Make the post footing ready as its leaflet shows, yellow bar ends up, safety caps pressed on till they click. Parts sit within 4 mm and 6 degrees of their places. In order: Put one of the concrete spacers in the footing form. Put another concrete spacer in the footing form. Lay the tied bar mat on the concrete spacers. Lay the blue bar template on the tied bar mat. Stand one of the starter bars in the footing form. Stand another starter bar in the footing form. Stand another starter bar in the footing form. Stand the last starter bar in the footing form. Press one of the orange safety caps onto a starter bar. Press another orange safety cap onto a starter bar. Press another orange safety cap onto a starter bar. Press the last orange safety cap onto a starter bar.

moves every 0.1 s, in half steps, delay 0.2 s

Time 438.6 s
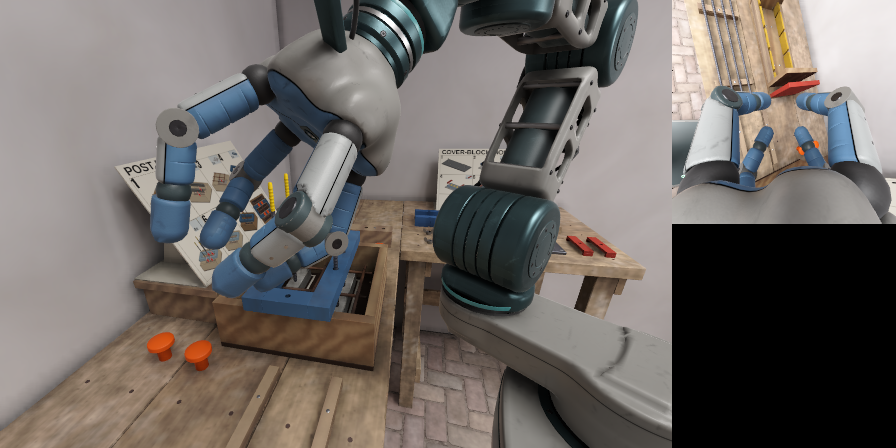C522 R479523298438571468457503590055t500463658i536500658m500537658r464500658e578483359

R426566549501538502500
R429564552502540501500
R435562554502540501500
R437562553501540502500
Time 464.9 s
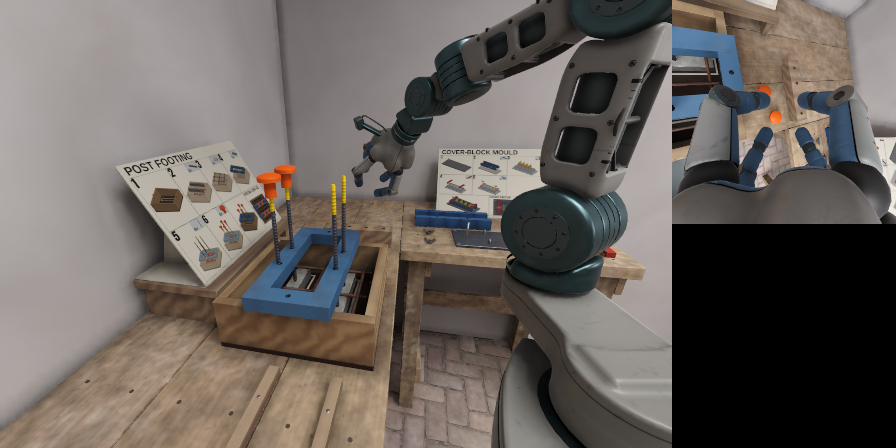C522 R524549444466573560586499551056t500462657i537500657m500537657r463500658e580473348

R532600542
R530602540
R523600536502498501500
R518592530
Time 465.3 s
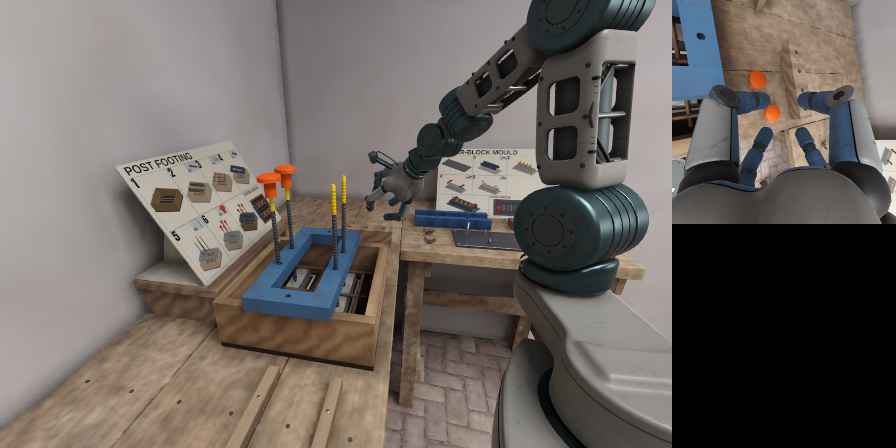C522 R532573454464572560586500552056t500462657i537500657m500537657r463500658e577475364

R511582526
R507566521
R502548515
R500526506
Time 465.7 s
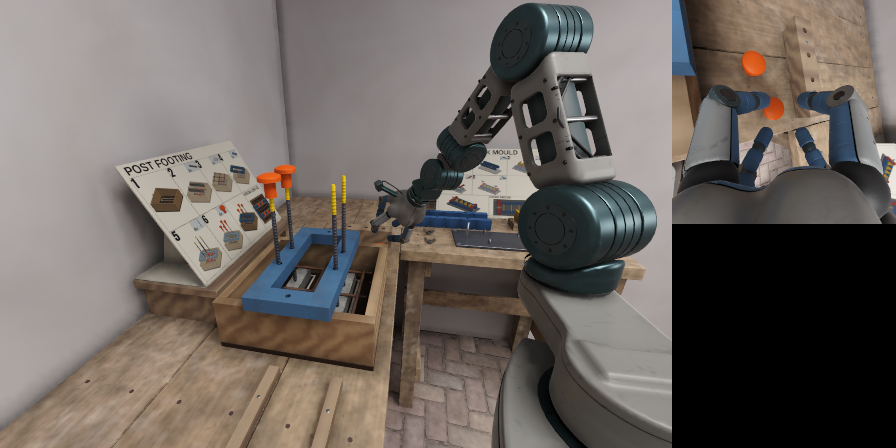C522 R534587459463571560585500552056t500462657i537500657m500537657r463500658e574483380

hold
hold
hold
R497522503
R493544509
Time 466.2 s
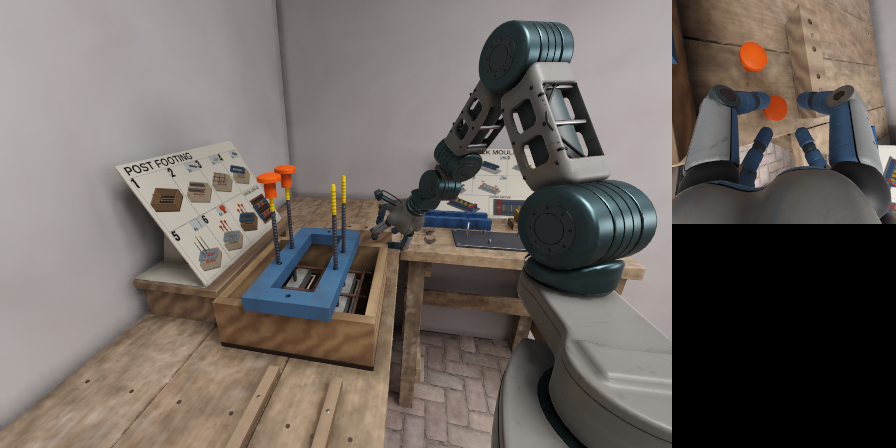C522 R535590459463571560585500552056t500462657i537500657m500537657r463500658e573484383

R489556516
R486552521
R486542521
R489532518
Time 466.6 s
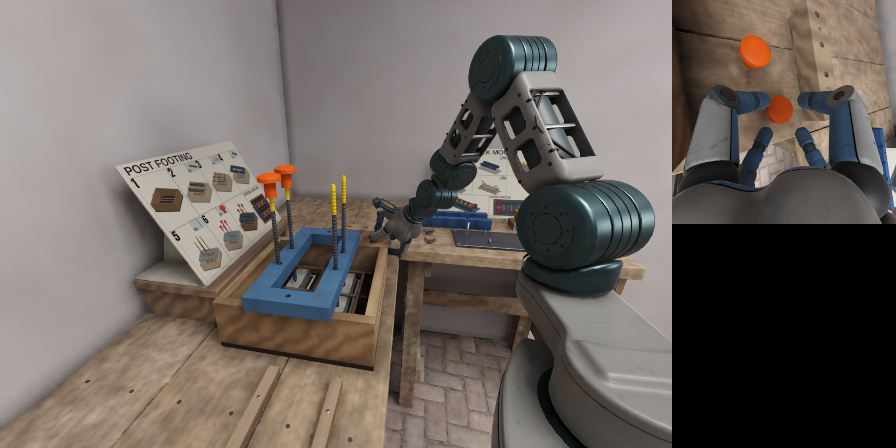C522 R533600462463571560585500552056t500462657i537500657m500537657r463500658e570491391

R495516509
hold
R500500500
hold
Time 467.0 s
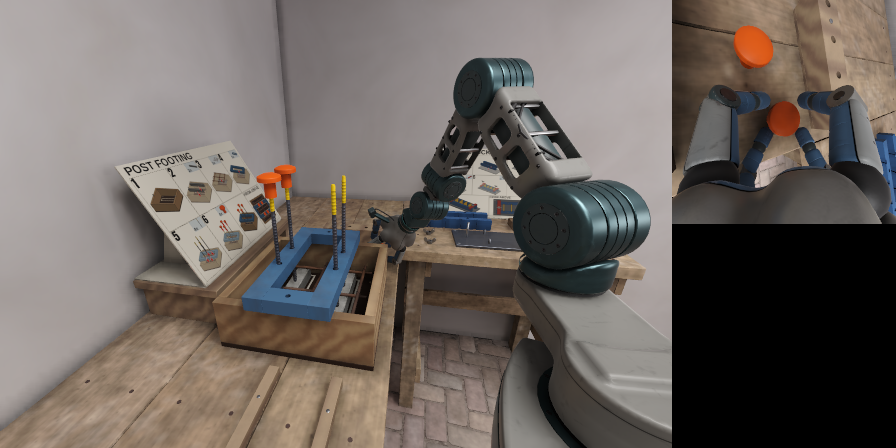C522 R531605465463571560585500552056t500462657i537500657m500537657r463500658e568495395

hold
Rt500511500i490500500m500490500r506500500
hold
Rt500504500i495500500m500495500
Ri496500500m500501500r506500500
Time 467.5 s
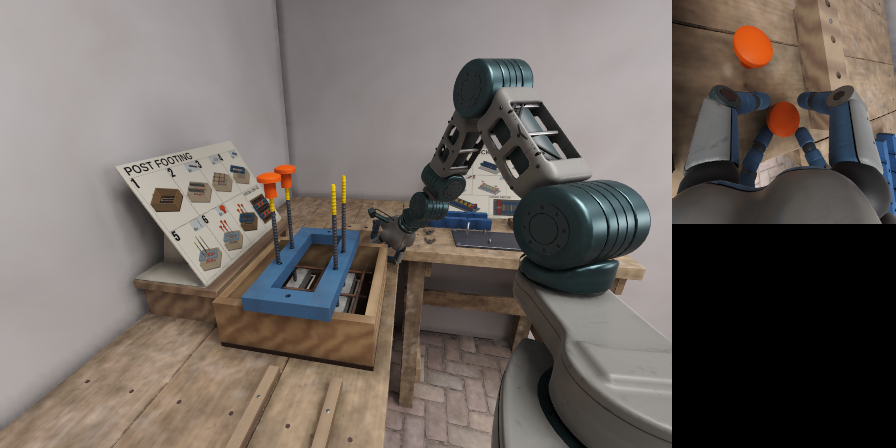C522 R531605465463571560585500552046t500468657i533500658m500533657r465500658e568495395

Rt500507498i491500497m500489496r509500497
Rt500521491i472500486m500470486r527500486
Rt500531484i460500473m500456473r539500474
Rt500530483i465500476m500455471r535500477
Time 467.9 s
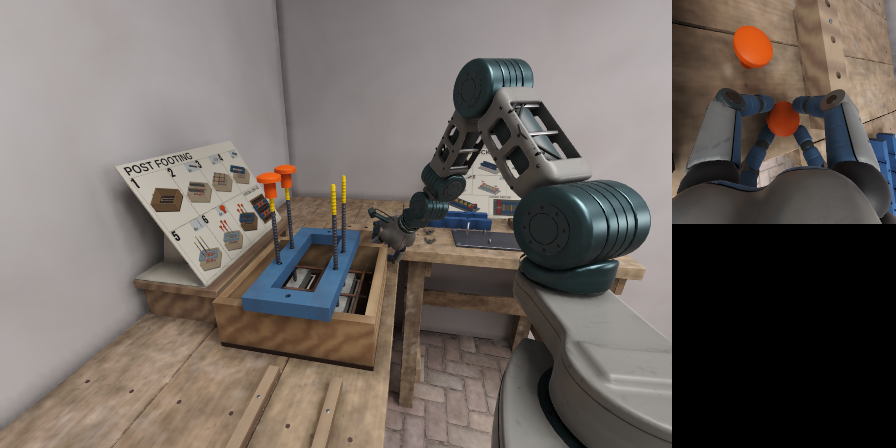C522 R531605465463571560585500552042t500470657i525500656m500531658r473500657e568495395

Rt500527486i469500480m500457474r531500481
Rt500526487i471500482m500459475r529500482
Rt500525487i472500482m500460476r529500483
Ri472500483r528500483
Ri473500483r528500484
Rr527500484
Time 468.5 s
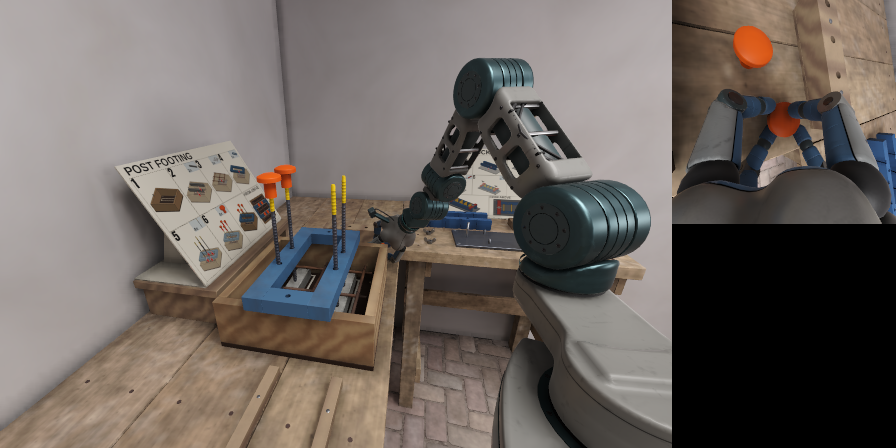C522 R531604465463571560585500552039t500472656i520500654m500531657r477500655e568495395

hold
R498496499
R500478500
R500454500
R499428502
R496412501499496502500
R491404489498492499500e529452435
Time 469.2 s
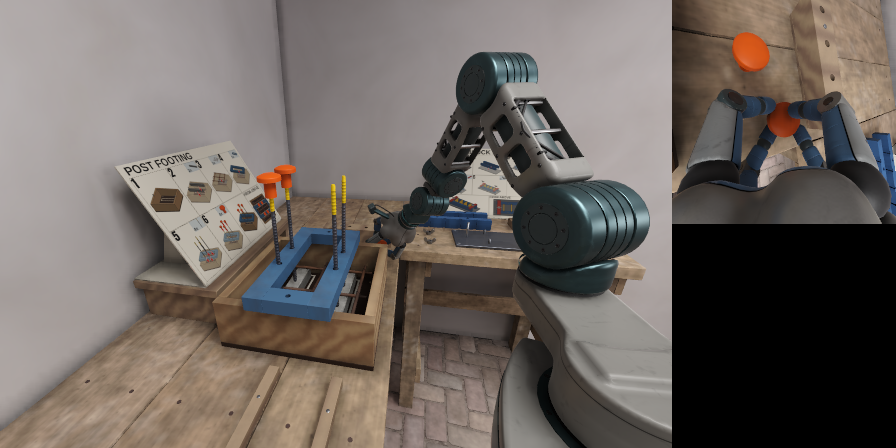C522 R531596465463571560585500552039t500472656i520500654m500531657r477500655e570489389

R487400471498490499500
R484402456498488499500
R482408447498486499500i473500484m500459475r526500485
R480414440498484499500
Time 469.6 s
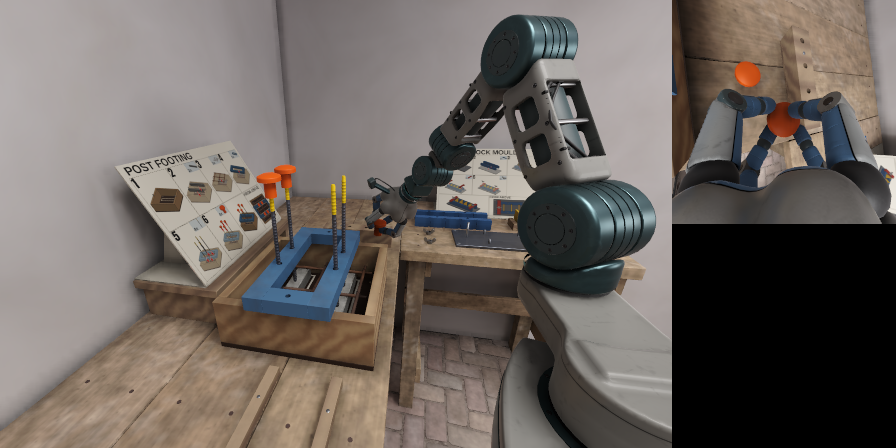C522 R529578461460571558582500557039t500472656i520500654m500531657r477500655e575479375

R480416438499484498500
R479418434497482497500
R478420431496482499500
R481420430496484499500
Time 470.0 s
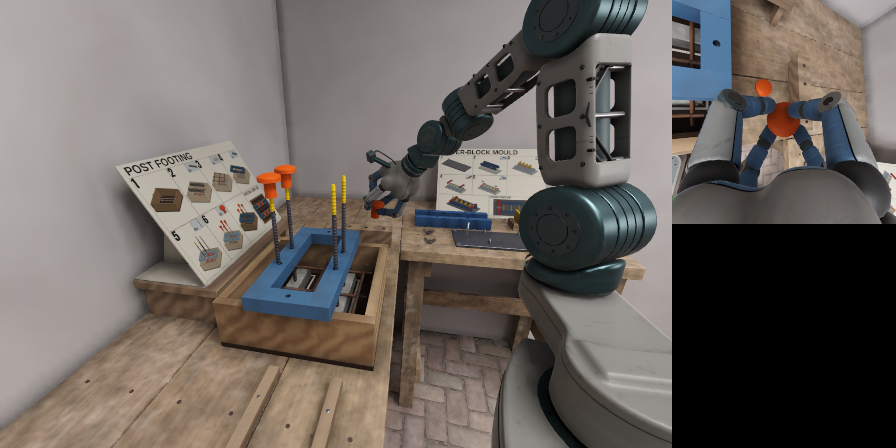C522 R525560448455572553576499565039t500472656i520500654m500531657r477500655e581474357

R481420430498484499500e534498433
R477422429499486498500e534502439
R479424427499488498500
R477426427498490499500
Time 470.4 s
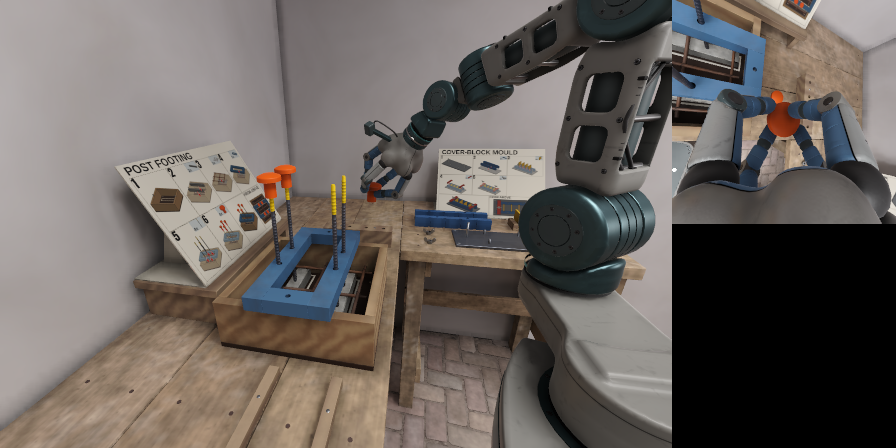C522 R521543433450574546568500574039t500472656i520500654m500531657r477500655e587473342

R477428427498492499500i474501484m500459474r526501486
R481436434
R483446443498498499500
R484460454
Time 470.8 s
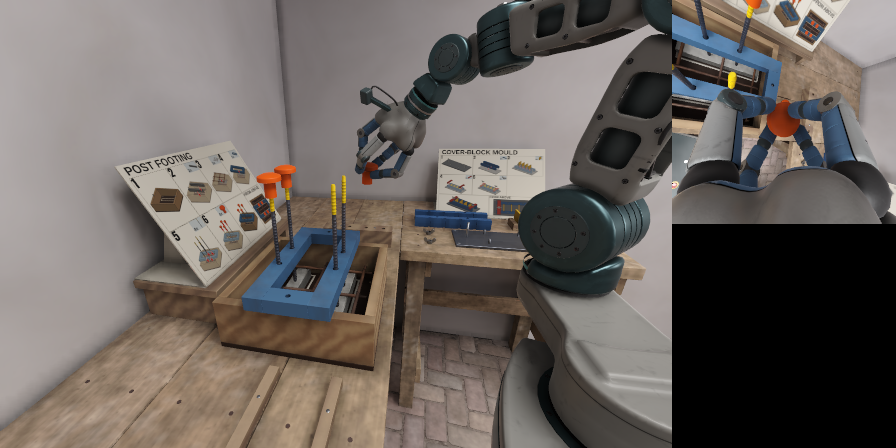C522 R517527416448574543563500577039t500472656i520500654m500531657r477500655e593476332

R489472466r525501486
R493486479
Ri475501485r524501487
R498500499
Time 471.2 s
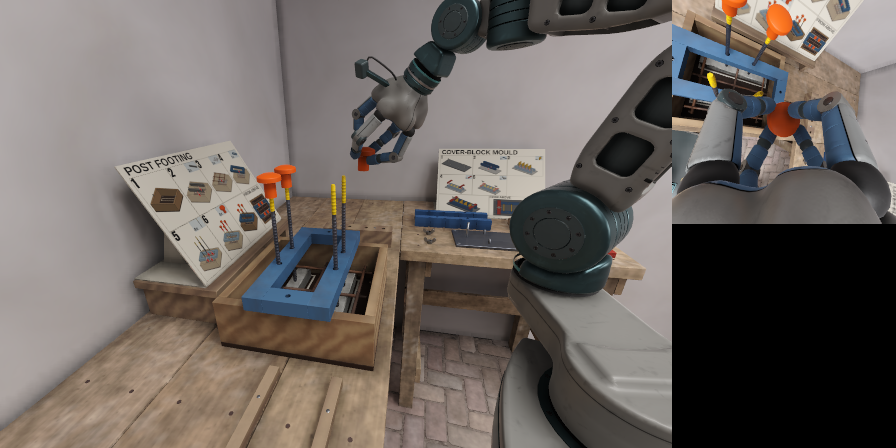C522 R515520409448575542563500578039t500472656i520500654m500531657r477500655e595478328

hold
hold
R481502494
R459502490502500501500
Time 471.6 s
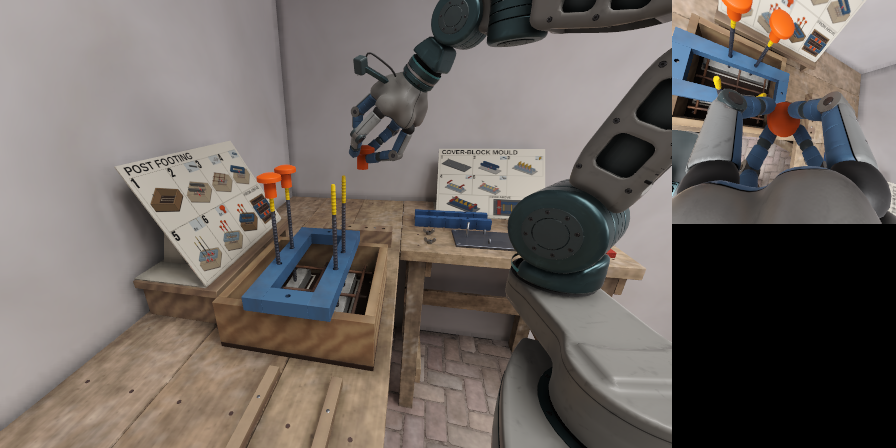C522 R514520409448575542563500578039t500472656i520500654m500531657r477500655e595478328

R448506487502500499500
R453510489502500499500
R471520492i475501485r524501487
R488526497i475501485r523501488
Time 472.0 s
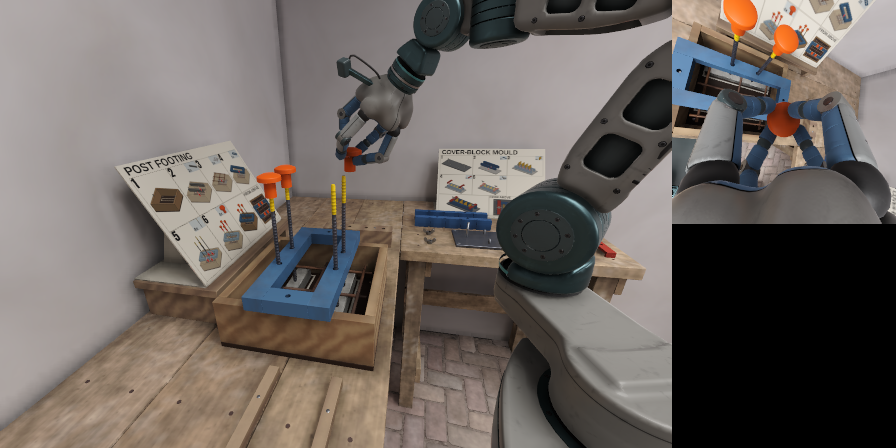C522 R505522407449574542563499578039t500472656i520500654m500531657r477500655e592478330

R498520499
hold
hold
Ri475501486r523501488
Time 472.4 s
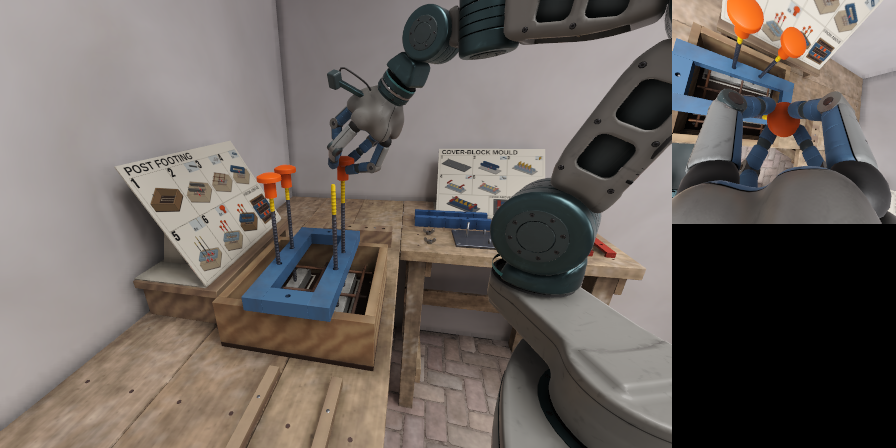C522 R504525406449574543563499578039t500472656i520500654m500531657r477500655e591478331

hold
R499504502
R498514506
R498522508i475501486r523501489
R498524508i475501486r523501489
R499522504i476501486r522501489
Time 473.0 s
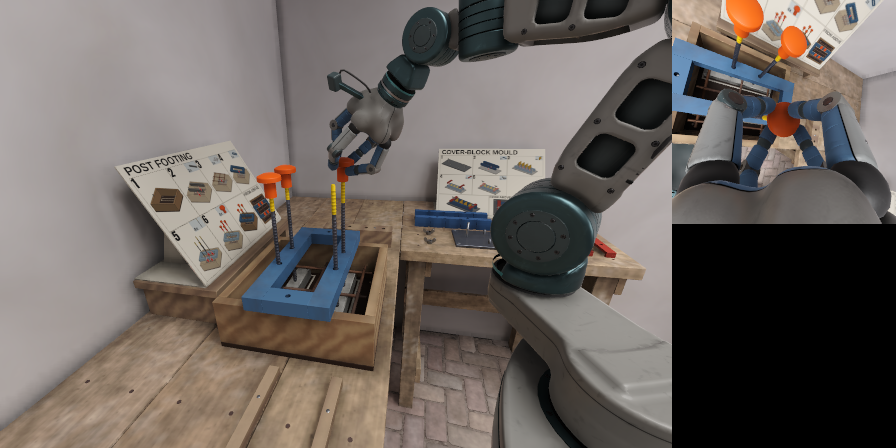C522 R503528407449574543563499578039t500472656i520500654m500531657r477500655e590478331

R499520502
R500518500t500524488i476501487m501460475r521501489
R501522498i476501487r521501490
R500524500i476501487m501460475r520501490
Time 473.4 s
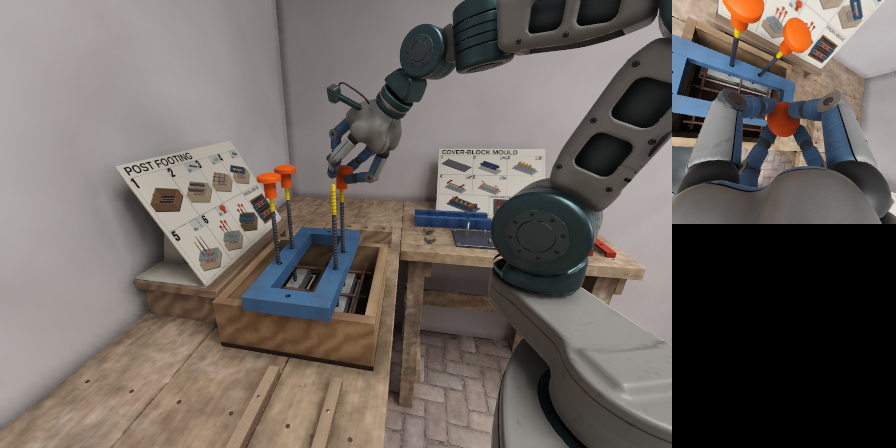C522 R503530408448574543563499578039t500472656i521500654m500531657r477500655e590477331

R500524500499500498500t500523489i473500484m500463480r527500484
hold
hold
hold
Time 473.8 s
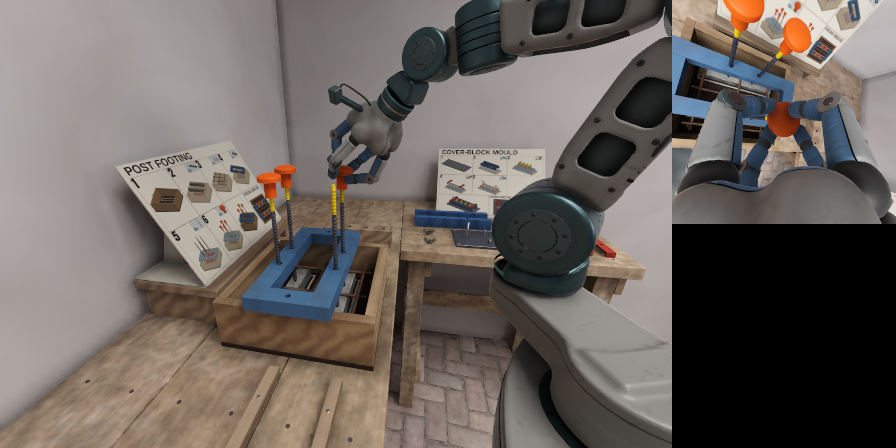C522 R503531408447573544563498578040t500472656i521500655m500531657r477500655e591478331

R500528500
R500534500
hold
hold
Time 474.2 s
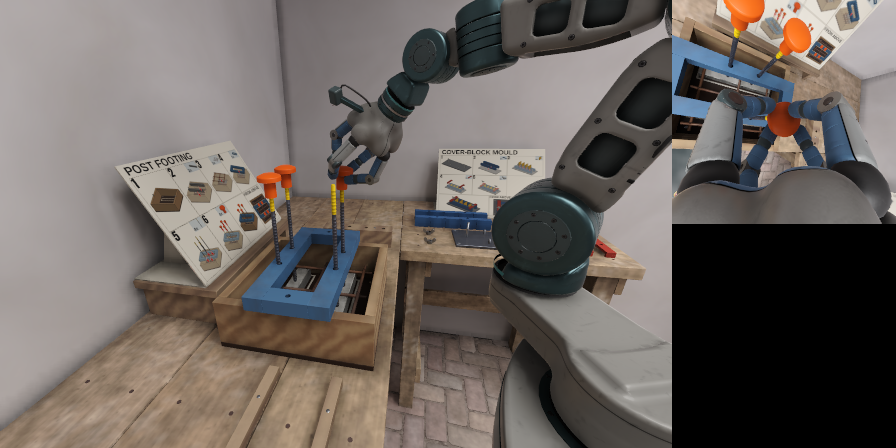C522 R503531408447572545563498578040t500472656i521500655m500531658r478500655e591478331

hold
R499514502t500518492i479500488m500471486r521500489
R498496501t500506498i492500497m500490497r507500497
R497494503t500499500i501500500m500501500r499500500
Rt500497500i504500501m500503500r497500500
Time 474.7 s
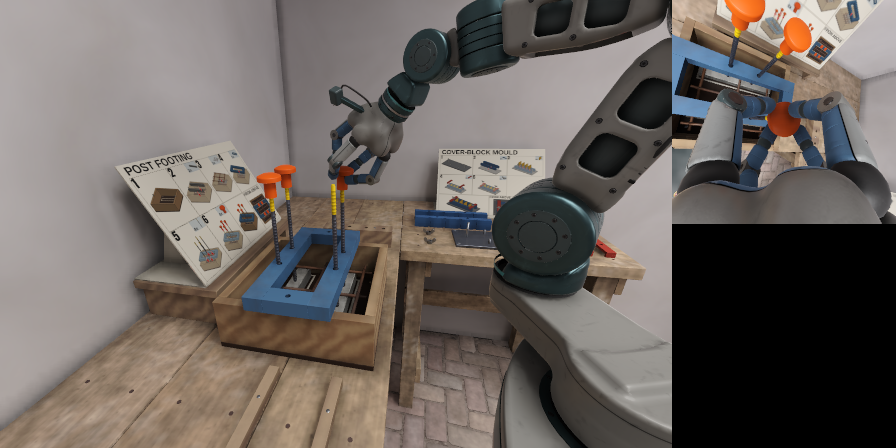C522 R503531408448574543563498578041t500471657i521500655m500531658r477500655e590478331

R500496500t500495499i506500500m500505499r496500499
Rt500488500i517500501m500510499r486500501
Rt500491501i516500502m500508500r483500502
Rm500504500r486500502
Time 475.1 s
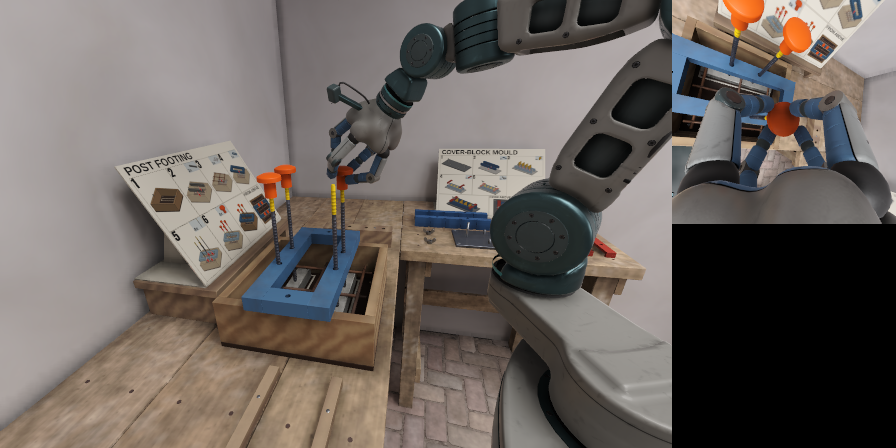C522 R503530408448574543563498578049t500467656i526500655m500535658r472500655e590477331

Rr494500501
hold
Rr501500500
R508492494t500503499i497500499m500495499r504500499
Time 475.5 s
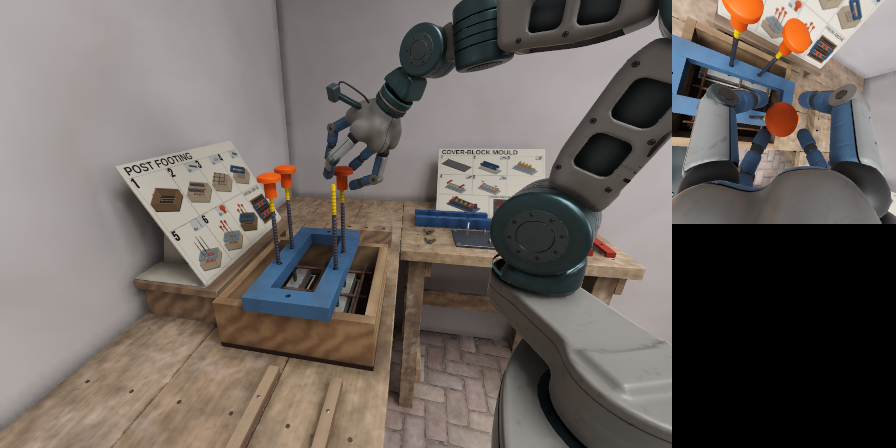C522 R503530408448574543563498578063t500459657i540500657m500541658r458500657e590477331

R519474485t500513496i481500494m500480494r519500494
R531458478t500505499i494500499m500493498r506500499e534512483
R539448480t500514496i480500493m500480492r520500493
R550450500t500495502i508500503m500508503r493500503
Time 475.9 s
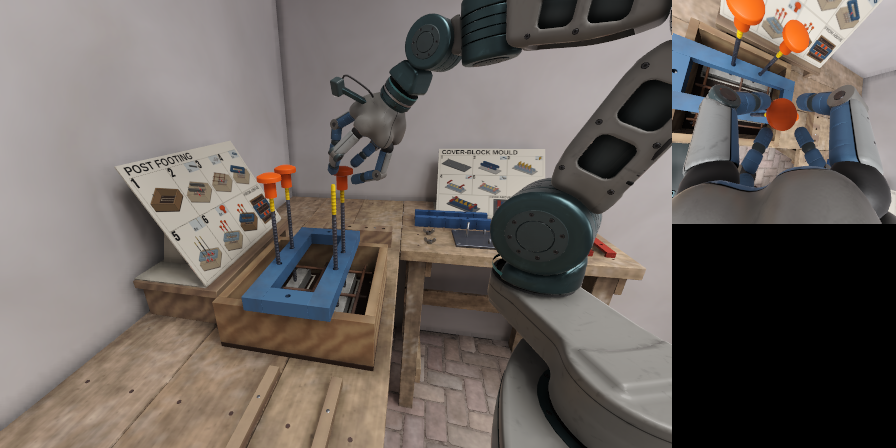C522 R508524405448574543563498578043t500467655i529500654m500529654r469500654e594479329

R564456531
R570480560498496499500t500491503m500513505
R562514582500492500500
R542546591499486502500
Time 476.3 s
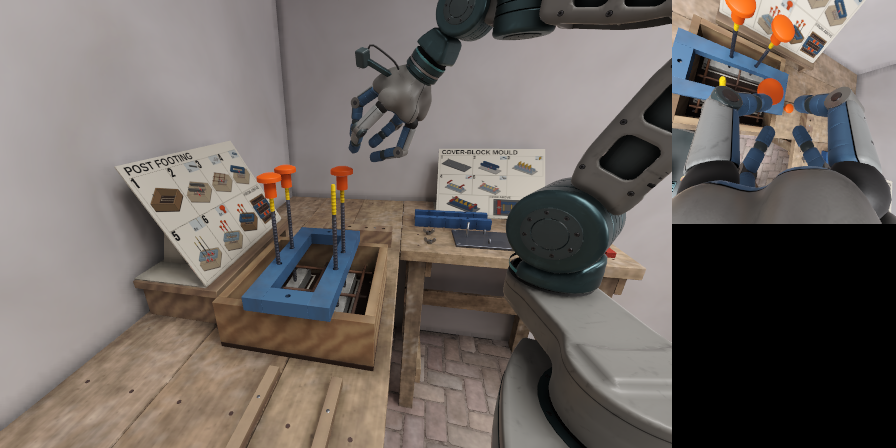C522 R519517410448574543562498578052t500464657i535500657m500535657r465500657e597478327

R524564590499482502500
R513576585501478502500
R505584578501476504500
R497588574501476504500
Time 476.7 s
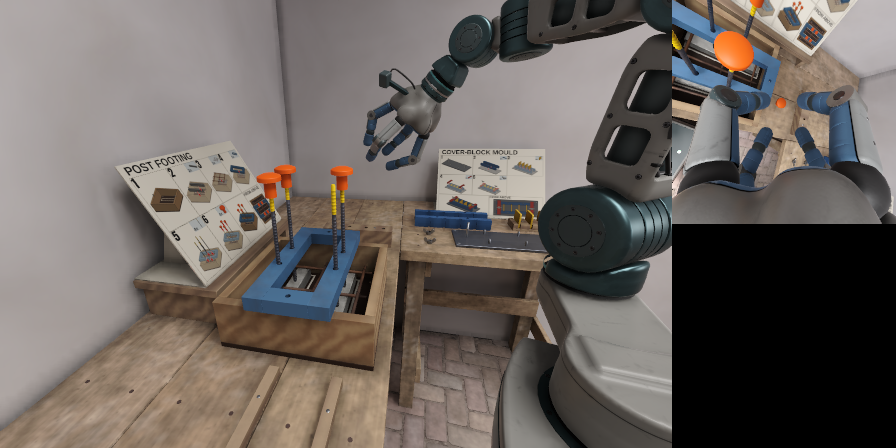C522 R525531430442574534550499587055t500463657i537500657m500537658r463500657e592473343

R492592571501476502500
R487594567501476502500
R484596564501476502500
R482598562501476502500
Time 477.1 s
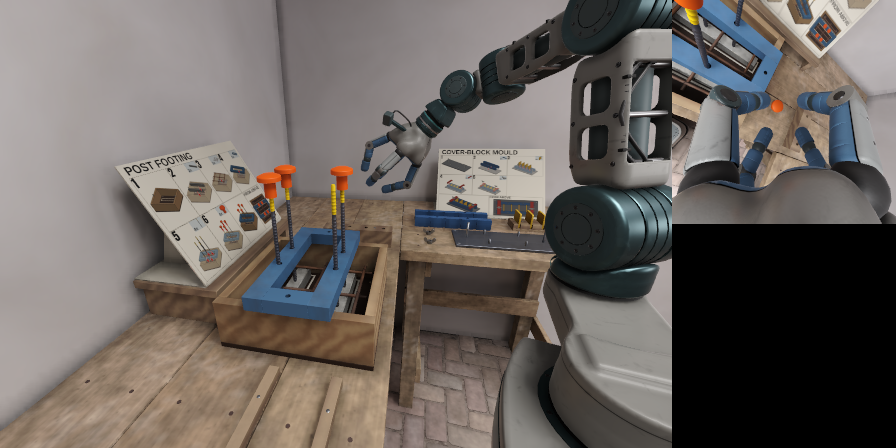C522 R523550445435572523534500594055t500463657i537500657m500537658r463500657e589477367

R479598558501476502500
R476598554501480502500
R474598549499482502500
R475592543499486502500e484586577
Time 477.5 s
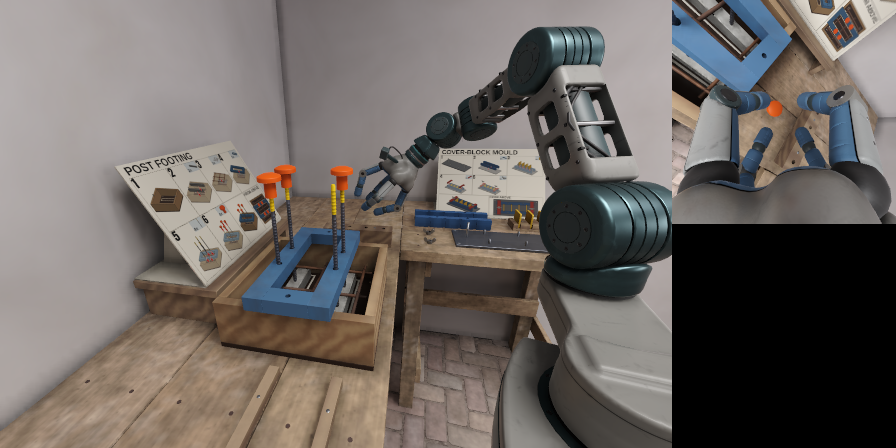C522 R520568455431571513519500598055t500463657i537500657m500537658r463500657e585490390

R476584535499490502500e485578558
R481568524502496501500e485558539
R481552515
R485532508
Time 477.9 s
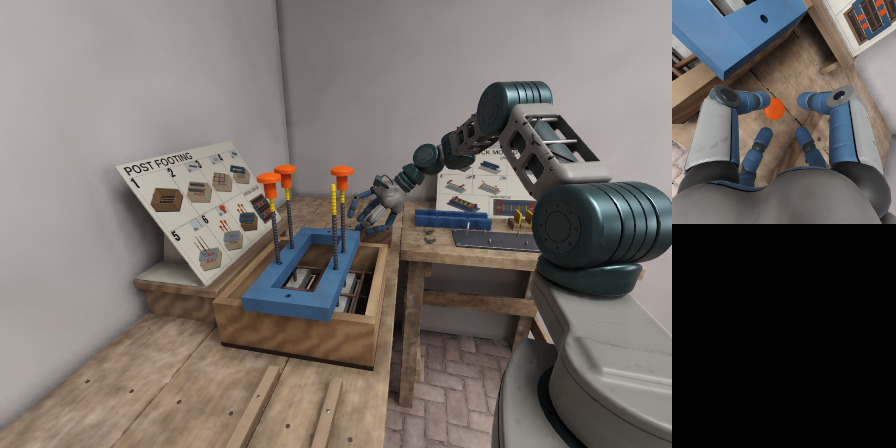C522 R514587463430571507511500599055t500463657i537500657m500537658r463500657e582506404

R495514503
R500504500500500500500
hold
hold
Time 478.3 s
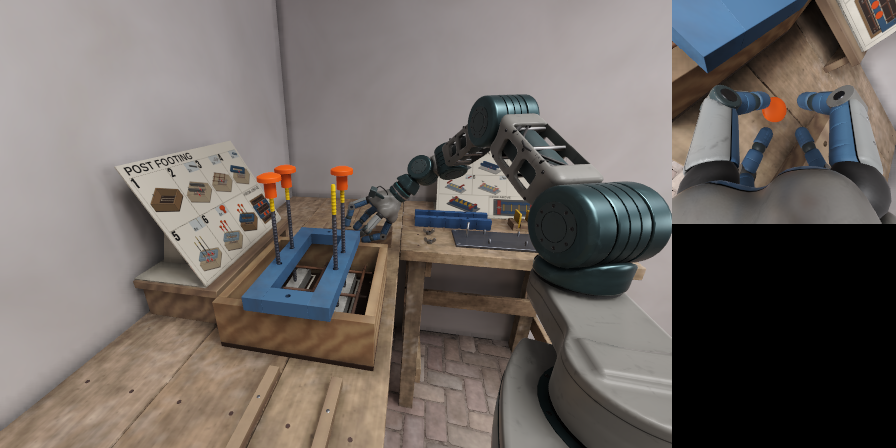C522 R513590463430571508511500599055t500463657i537500657m500537658r463500657e580509405

R494522500
R489544501
R480558503
R477554502
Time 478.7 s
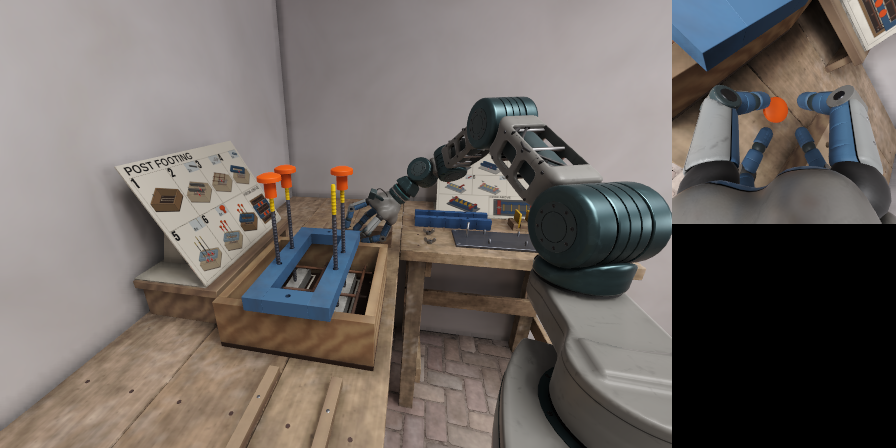C522 R512594464430571507511500599055t500463657i537500657m500537658r463500657e579512407

R477544502
R479532502
R487518502
hold
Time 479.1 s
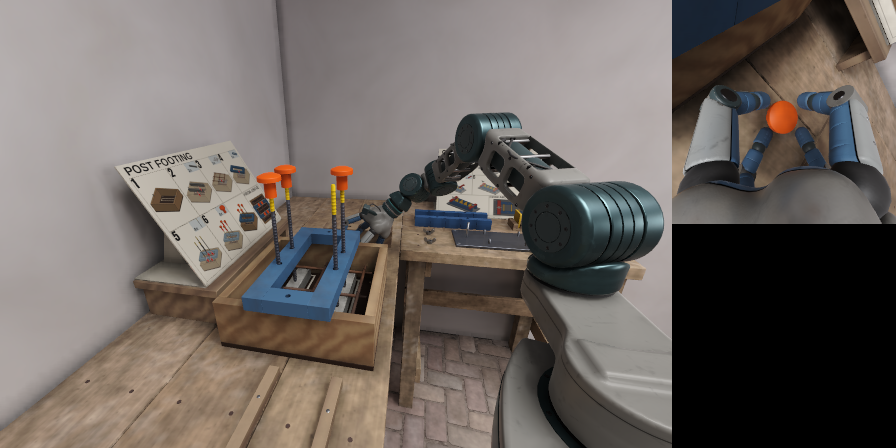C522 R507604464430571507511500599055t500463657i537500657m500537658r463500657e575518409

hold
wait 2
Rt500510500i490500500m500495500r510500500
hold
Rt500505500i496500500m500495500r504500500
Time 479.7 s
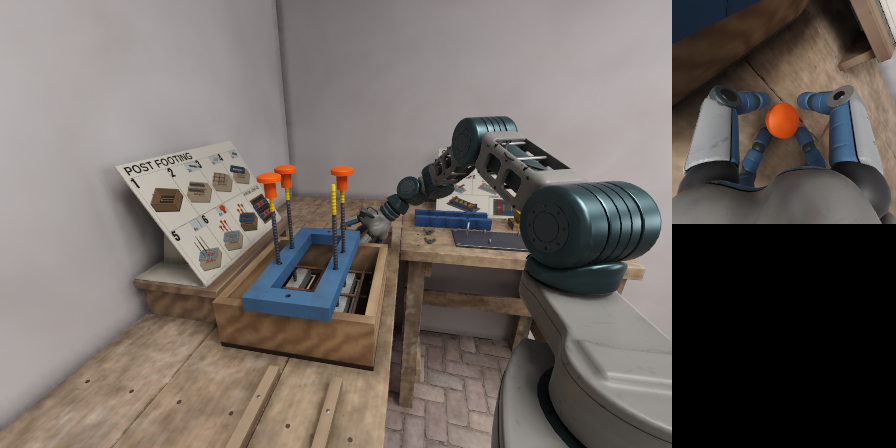C522 R507604464430571508511500599053t500465658i535500657m500536658r464500657e575519409

Rt500501500i497500500m500498500r504500500
Rt500512495i483500493m500480492r518500493
Rt500525488i466500481m500464481r535500481
Rt500530483i461500474m500456472r540500474
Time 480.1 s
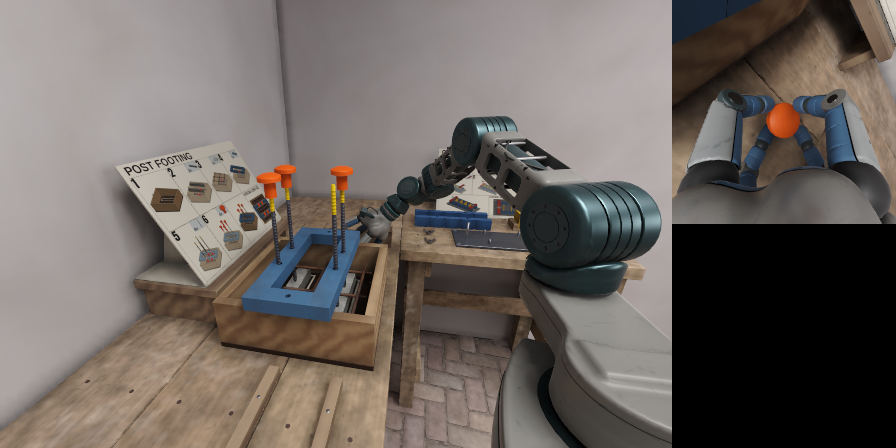C522 R507604464430571508511500599044t500470658i529500657m500533658r471500657e575519409

Rt500527486i471500481m500460476r533500479
Rt500524487i474500484m500462478r530500481
Rt500523488i475500485m500463479r529500482
Rr529500483
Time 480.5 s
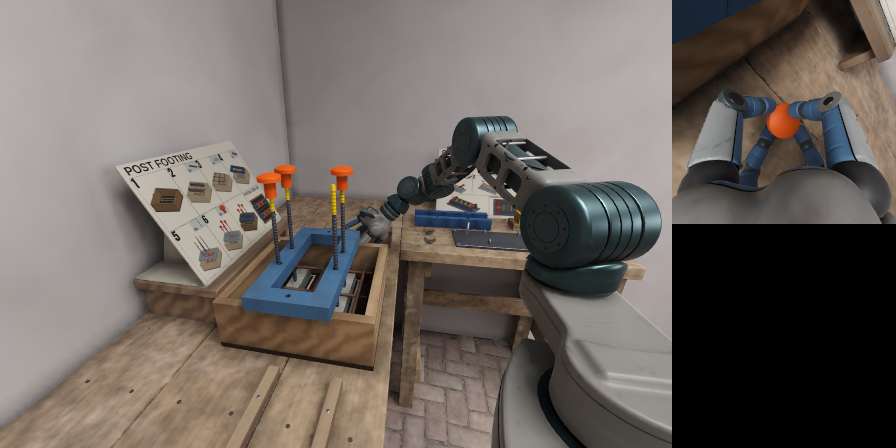C522 R507604464430571508511500599039t500473656i520500654m500531657r476500656e575519409

Ri476500485r528500483
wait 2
R500476500
R502448501500502500500
R506420502500508500500
R510406501500514500500
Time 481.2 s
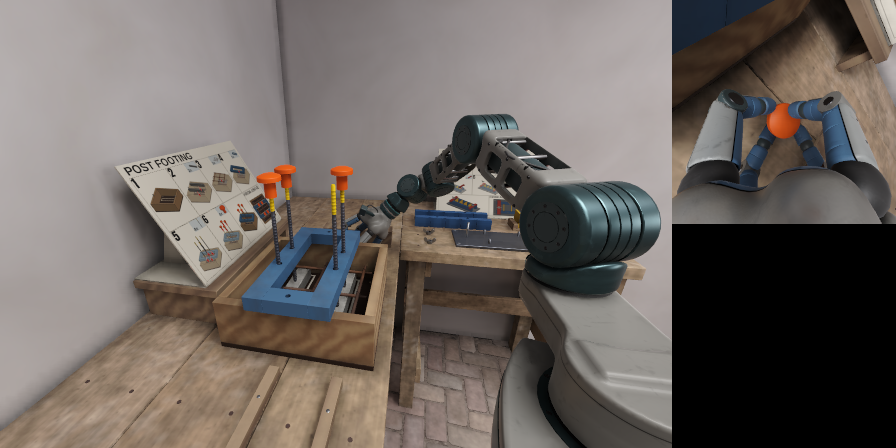C522 R507600464430571508511500599040t500473656i520500654m500531657r476500656e575515408

R516394502500518500500
R518390501501520498500e520426445
R520388497501522498500e520428439
R521388492500524500500
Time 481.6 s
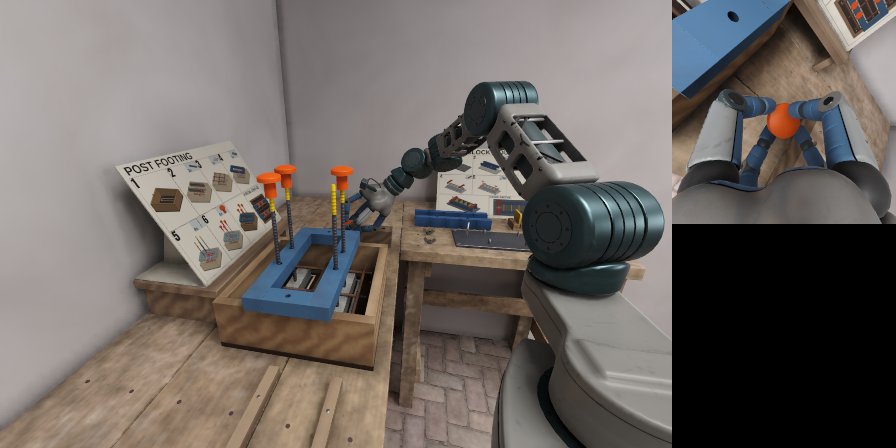C522 R510578465432571517524500597039t500473656i520500654m500531657r476500656e578500399

R520388489500526500500
R517390484498526499500
R517390478499526498500i476500486m500462478
R516392473501528498500
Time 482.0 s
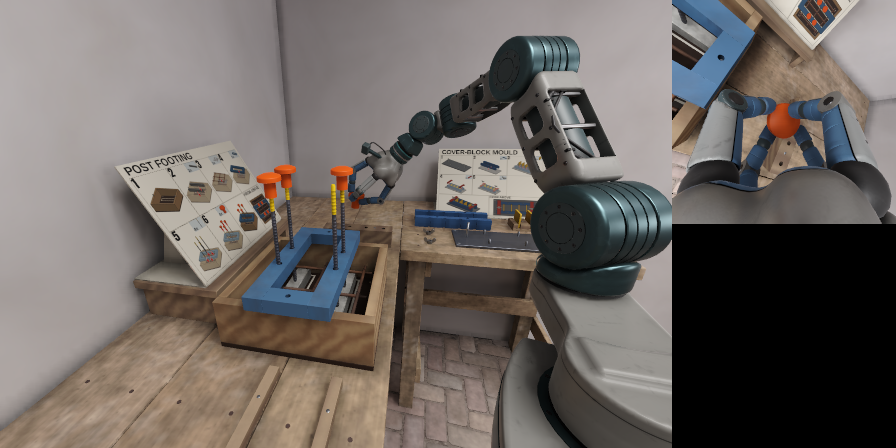C522 R514555463436571529541500591039t500473656i520500654m500531657r476500656e580485384

R514394465501530498500
R513396456498530499500
R507400446498528499500
R506406437499530498500
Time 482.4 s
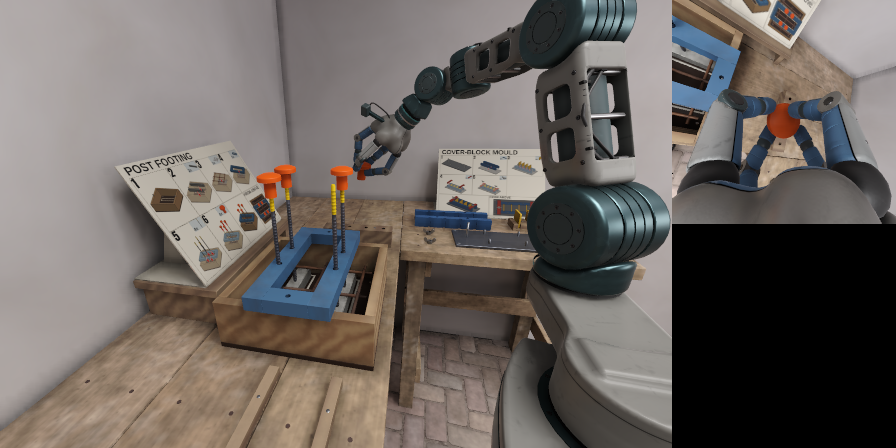C522 R518530455445572543562500579039t500473656i520500654m500531657r476500656e582476365

R501418423499530498500e513488404
R498428412499530498500
R493442402499530498500
R486456396499530498500
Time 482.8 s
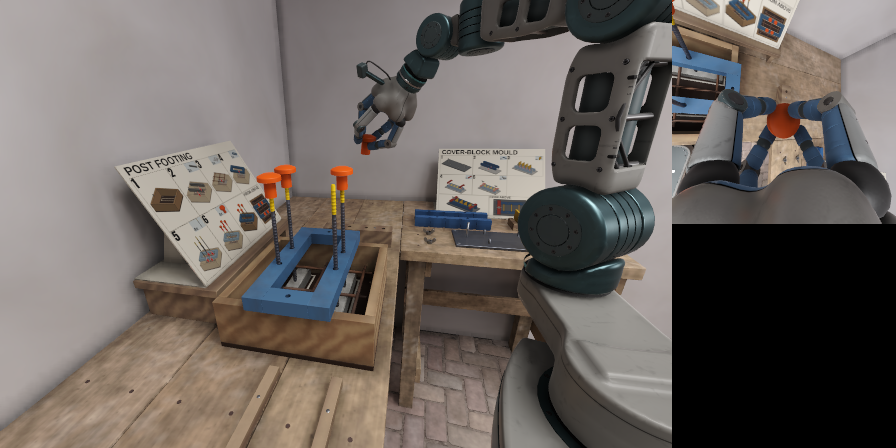C522 R519513439456572554577500563039t500473656i520500654m500531657r476500656e584473345

R481474391499528498500
R480490388497528497500i477500487m500462477r527500484
R476504387497526497500
R472516388497526497500
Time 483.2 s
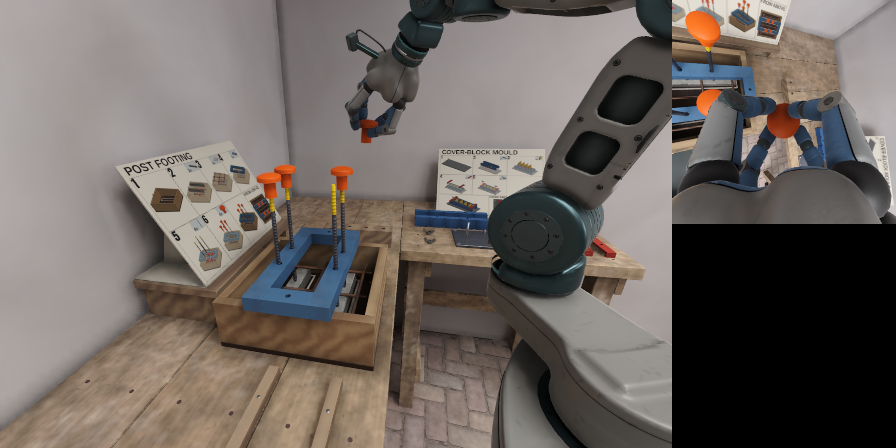C522 R516508419466572560587501549039t500473656i520500654m500531657r476500656e586478330

R473526390497524495500
R472532394497524495500
R475534407497520495500
R477534421499516496500e463498460
